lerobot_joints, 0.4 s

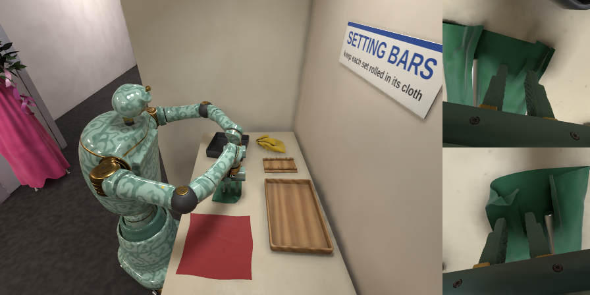R joints 101 22 -88 85 125 -111 10, 556 -88 40, -1 1 -100, -100 2 1, 24. L joints 105 19 -93 81 -121 106 118, 564 78 38, -2 0 -100, 100 0 -2, 24. Torso joints 226. Base. Camera 577 -815 786, -7 82 -57, 100 5 -5
{"right_j1.pos": 101.3, "right_j2.pos": 22.2, "right_j3.pos": -88.2, "right_j4.pos": 85.4, "right_j5.pos": 124.7, "right_j6.pos": -110.8, "right_j7.pos": 10.2, "right_grip.pos": 22, "left_j1.pos": 104.5, "left_j2.pos": 19.5, "left_j3.pos": -93.2, "left_j4.pos": 81.4, "left_j5.pos": -121.2, "left_j6.pos": 106.4, "left_j7.pos": 117.8, "left_grip.pos": 22, "t1.pos": 225.6, "forward.pos": 0.0, "left.pos": 0.0, "turn_left.pos": 0.0}

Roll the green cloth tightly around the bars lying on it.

{"right_j1.pos": 101.8, "right_j2.pos": 21.1, "right_j3.pos": -87.7, "right_j4.pos": 82.0, "right_j5.pos": 125.4, "right_j6.pos": -111.7, "right_j7.pos": 8.4, "right_grip.pos": 22, "left_j1.pos": 105.3, "left_j2.pos": 17.7, "left_j3.pos": -93.5, "left_j4.pos": 76.4, "left_j5.pos": -120.6, "left_j6.pos": 106.7, "left_j7.pos": 114.5, "left_grip.pos": 22, "t1.pos": 225.6, "forward.pos": -0.2, "left.pos": 0.1, "turn_left.pos": 0.0}
